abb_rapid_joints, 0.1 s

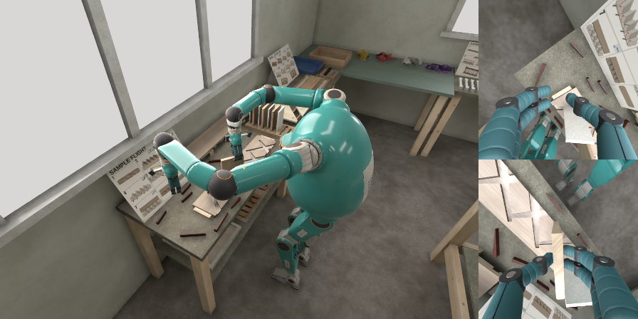R joints 103 14 -67 85 90 -94 -50, 373 139 216, -4 3 -100, -79 61 5, 9, tips 0 -13 145, 12 13 146, -12 13 146. L joints 77 91 -59 88 -81 93 -20, 466 474 251, -1 1 -100, 80 -60 -1, 22, tips 0 20 145, 12 -19 146, -12 -19 146. Torso joints 463. Base. Camera -166 988 1064, 40 -65 -65, -86 -52 -1
T_ROB_R: MoveAbsJ [103.2,13.6,-67.5,84.7,90.2,-93.7,-50.4], vmax, fine, tool0;
T_ROB_R: g_MoveTo 8.8;
T_ROB_R: Set_thumb [0.0,-13.1,144.7];
T_ROB_R: Set_index [11.5,12.8,146.2];
T_ROB_R: Set_middle [-11.5,12.7,146.4];
T_ROB_L: MoveAbsJ [77.4,91.0,-58.7,87.9,-81.3,92.5,-19.7], vmax, fine, tool0;
T_ROB_L: g_MoveTo 21.9;
T_ROB_L: Set_thumb [0.0,20.2,145.3];
T_ROB_L: Set_index [11.5,-18.9,146.2];
T_ROB_L: Set_middle [-11.5,-18.9,146.2];
Set_torso [463.4];
Set_base [0.0,0.0,0.0];

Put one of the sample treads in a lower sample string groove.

T_ROB_R: MoveAbsJ [104.7,8.0,-68.0,74.9,88.9,-92.6,-53.1], vmax, fine, tool0;
T_ROB_R: g_MoveTo 0.0;
T_ROB_R: Set_thumb [0.0,10.5,132.7];
T_ROB_R: Set_index [11.5,-5.1,137.9];
T_ROB_R: Set_middle [-11.5,-7.1,136.6];
T_ROB_L: g_MoveTo 22.5;
T_ROB_L: Set_thumb [0.0,20.4,145.4];
T_ROB_L: Set_index [11.5,-19.2,146.3];
T_ROB_L: Set_middle [-11.5,-19.2,146.3];
